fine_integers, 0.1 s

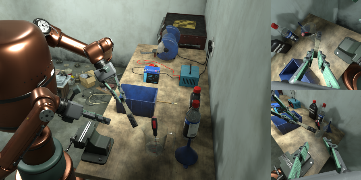R 515 -145 270, 64 46 -62, 75 -56 35, 60. L 547 53 240, 56 -21 -80, -79 -42 -45, 17. Camera 802 -839 951, -16 80 -58, 98 21 2
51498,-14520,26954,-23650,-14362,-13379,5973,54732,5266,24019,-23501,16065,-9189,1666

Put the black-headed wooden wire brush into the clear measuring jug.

51464,-14507,26946,-23642,-14367,-13378,5973,57366,3590,26490,-21869,17869,-7838,40
